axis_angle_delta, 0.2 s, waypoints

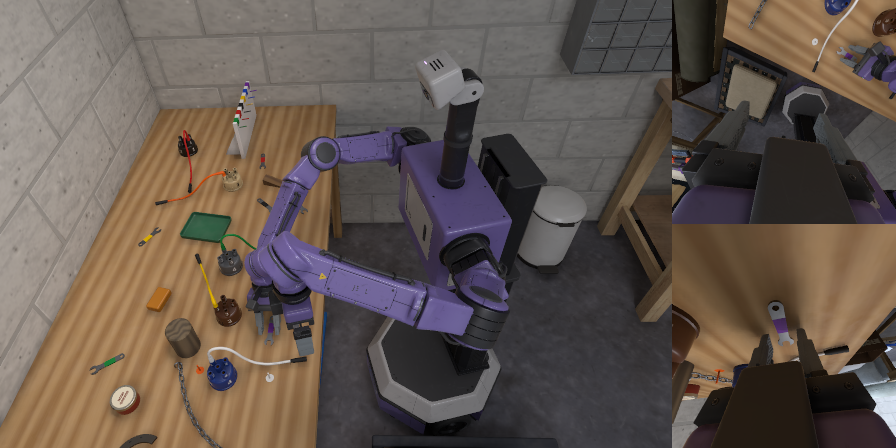R 581 101 23, 11 41 -91, -97 25 0, 36. L 486 329 380, 0 0 -100, 0 -100 0, 94. Base. Camera 475 816 1186, -10 -67 -74, -98 21 -6

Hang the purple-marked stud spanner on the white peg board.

right position: 0.0 0.0 -0.7; rotation: 0.32 -0.78 -0.53 0.2
left position: 0.0 0.0 0.0
base: 0.0 0.0 0.0
